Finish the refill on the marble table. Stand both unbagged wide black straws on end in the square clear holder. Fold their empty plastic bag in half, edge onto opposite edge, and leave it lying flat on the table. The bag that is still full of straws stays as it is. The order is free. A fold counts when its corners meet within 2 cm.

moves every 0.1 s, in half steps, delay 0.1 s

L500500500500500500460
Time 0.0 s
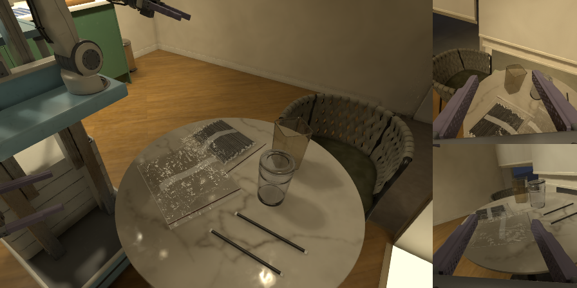C540 R407609342582507557553529420080e356531301 L472552469591529471477477405080e384491435

L501506492502504502500
L500514480505510505500
L503530458515522510500
L504546434522536515500
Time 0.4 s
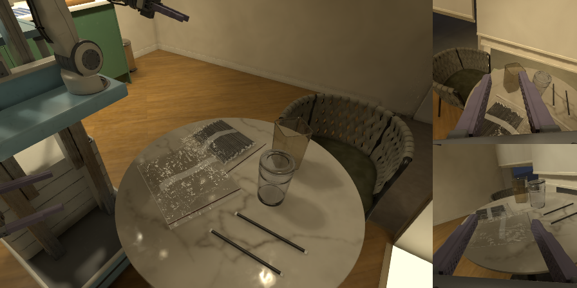C540 R407609342582507557553529420080e356531301 L473553466589532468474479406040e384491435

L503564406534552520500
L504580384542568523500
L502590367550582522500
L500596363552592520500
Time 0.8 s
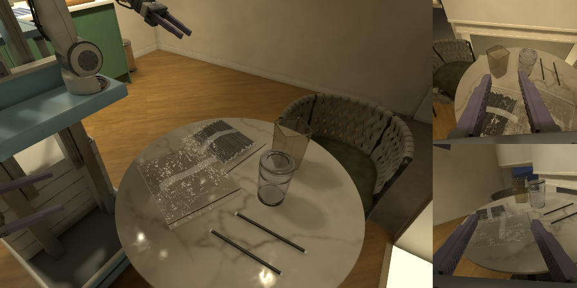C540 R407609342582507557553529420080e356531301 L474564450572549451447493416040e385491440

L499598361555600515500
L498598363555604509500
L498598367556606503500
L500596369555608497500
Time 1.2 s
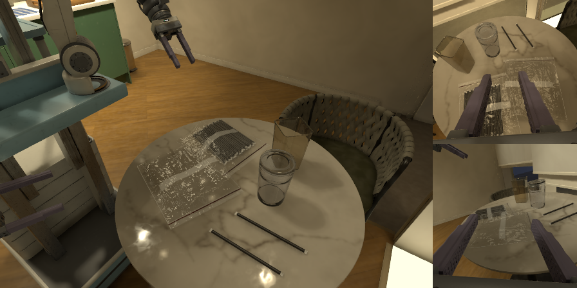C540 R407609342582507557553529420080e356531301 L474579429537570439411508455040e395491447

L501594371552608490500
L505594372550608484500
L507594374547606477500
L509594374544606473500
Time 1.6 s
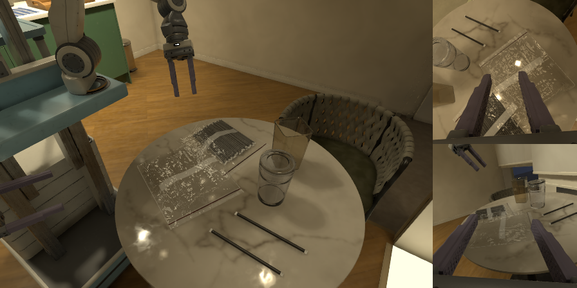C540 R407609342582507557553529420080e356531301 L474596407506586450404519522040e412493445

L511592374540604471500
L513592375536602468500
L515590375534598466500
L517590373531596463500
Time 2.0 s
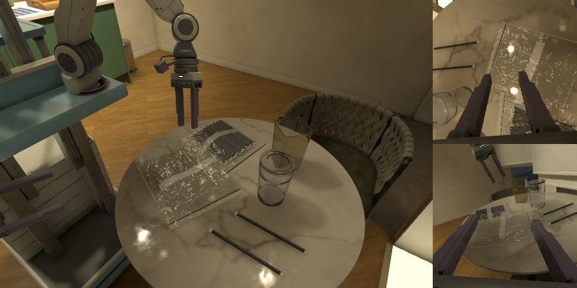C540 R407609342582507557553529420080e356531301 L476609390498594466429523567040e426500432

L520588371525594461500
L522588372521592460500
L523590374519588460500
L525590380517584460500
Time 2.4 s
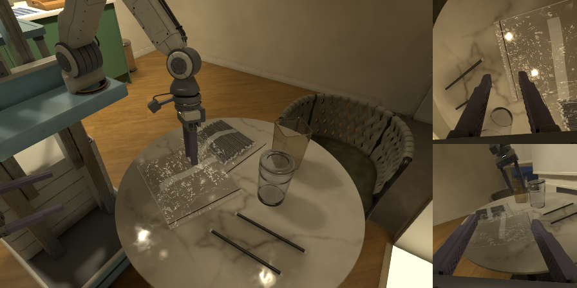C540 R407609342582507557553529420080e356531301 L479622371504598478475522594040e433509415

L527594392515580461500
L529598411514576463500
L532602431514572467500
L536606448514568469500
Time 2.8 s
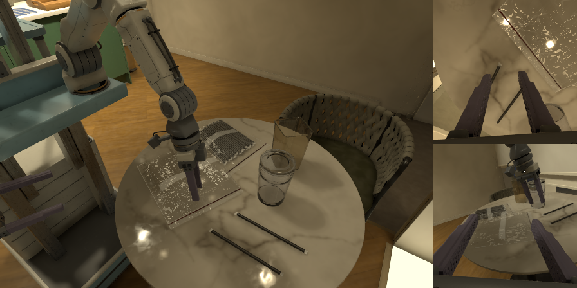C540 R407609342582507557553529420080e356531301 L484637356515597483520514597040e437522401

L537604464513560473500
L534598472511554475500
L529580479508544481500
L522560487506534485500
